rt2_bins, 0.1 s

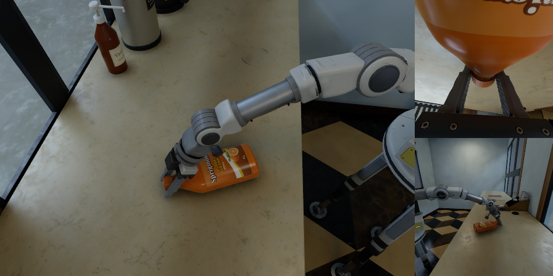R 389 711 22, 16 47 -87, -95 32 0, 39. Camera 47 794 718, 48 -31 -82, -58 -81 -3

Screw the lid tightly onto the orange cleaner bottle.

0 128 128 130 128 128 128 147
